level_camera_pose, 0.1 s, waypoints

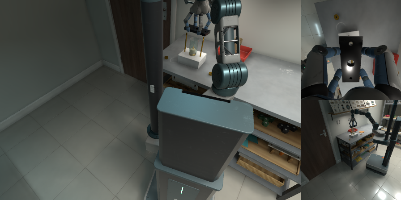R 262 464 1028, 1 100 0, 100 -1 1, 81, tips 0 -50 157, 50 0 157, 0 50 157, -50 0 157. Base. Camera 1564, -4 73 69, 100 5 0
R565616507501600500600499501081t500500500i500500500m500500500r500500500 B500500500

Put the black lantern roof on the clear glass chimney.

R564619507500600500599500512066t500520496i469500491m500469491r530500491
